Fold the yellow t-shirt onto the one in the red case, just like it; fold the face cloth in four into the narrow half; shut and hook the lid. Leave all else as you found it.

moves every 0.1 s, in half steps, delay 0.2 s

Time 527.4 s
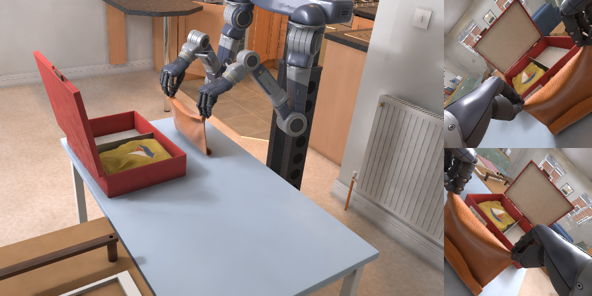C529 R461647628482597486438478425000t516539625i522552626m505551626r487547622l472549609e505661701 L493647585483598487589521540000t514456623i522446627m505452624r487453622l473451609e575662603

R495462513497514505500 L475462499497512505500e470480445
R495466513498512503500 L477466500497512505500
R498470511498510503500 L480470502497512505500
R497472510498510503500 L481474500498510503500
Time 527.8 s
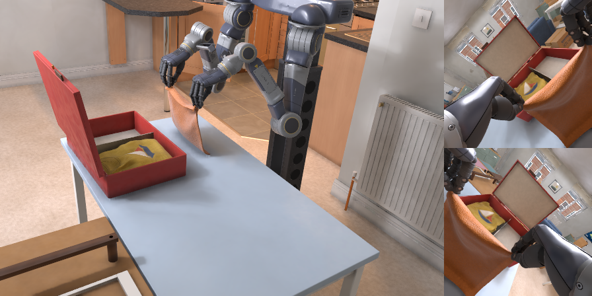C529 R459638630477596486431474433000t515540625i522552626m505551626r487547622l472549609e500659698 L486638585477596487592526529000t514455623i521446627m505452624r487453622l473451609e568658592

R498476508498508503500 L484478500498508503500
R499482506499506502500 L488480500498506503500
R500488504499504502500 L495486501
R500492504 L497492501499502502500
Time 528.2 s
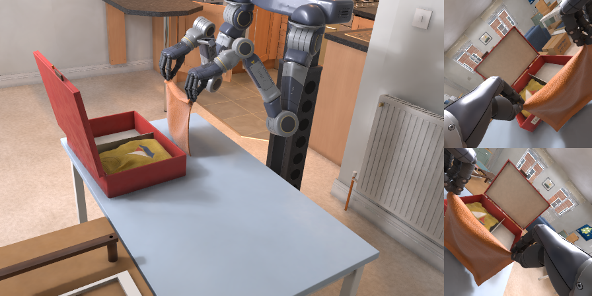C529 R458634632475596486428472437000t515540625i522552626m505551626r487547622l472549609e496658696 L483634585474596487593528524000t514455623i521446627m505452624r487453622l473451609e564655587

R502496504500502500500 L499496502
hold
hold
hold
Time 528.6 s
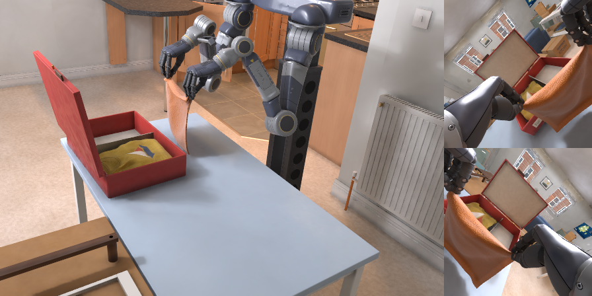C529 R458633632474596487427472438000t515540625i522552626m505551626r487547622l472549609e496657695 L482633584474596487593529523000t514455623i521446627m505452624r487453622l473451609e563655586

hold
hold
hold
hold
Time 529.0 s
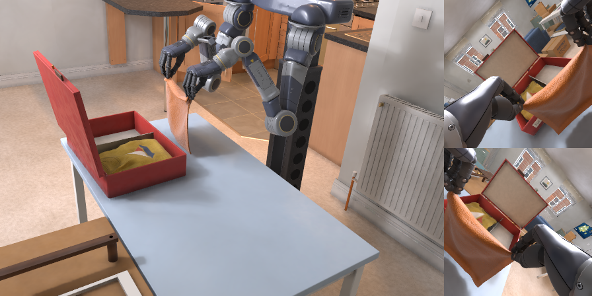C529 R458633632474596487427472438000t515540625i522552626m505551626r487547622l472549609e496657695 L482633584474596487593529523000t514455623i521446627m505452624r487453622l473451609e563655586

hold
hold
hold
hold
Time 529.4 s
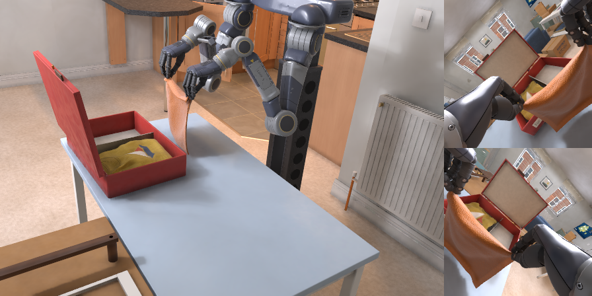C529 R458633632474596487427472438000t515540625i522552626m505551626r487547622l472549609e496657695 L482633584474596487593529523000t514455623i521446627m505452624r487453622l473451609e563655586

hold
hold
hold
hold
